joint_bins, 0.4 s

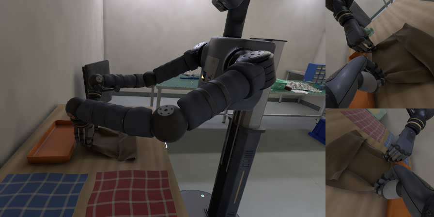R joints 53 23 -51 67 81 -73 -57, 597 -87 840, 0 0 -100, 10 100 0, 0, tips 15 38 125, 21 51 126, 4 49 126, -12 47 122, -28 49 109. L joints 65 24 -74 65 97 -62 -57, 598 60 841, 0 0 -100, -7 100 0, 0, tips 16 -40 123, 21 -55 125, 4 -55 124, -13 -50 122, -28 -52 109. Torso joints 699. Base. Camera 460 771 1279, -19 -91 -36, -98 16 9

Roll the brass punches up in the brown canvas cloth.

128 145 125 169 125 131 151 0 128 128 128 128 128 128 128 128 128 128 128 128 128 128 128 132 147 128 170 116 134 153 0 128 128 128 128 128 128 128 128 128 128 128 128 128 128 128 128 128 128 128
